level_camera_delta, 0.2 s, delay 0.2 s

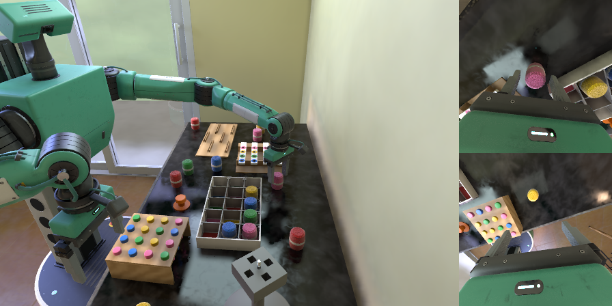R -268 443 388, 0 100 0, -28 0 -96, 110. L 157 629 878, 1 100 -1, -77 0 -64, 63. Base. Camera 684, -2 51 86, 100 4 0

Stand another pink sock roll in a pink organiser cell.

R500500500500500500500 L500500500500500500471 B500500500
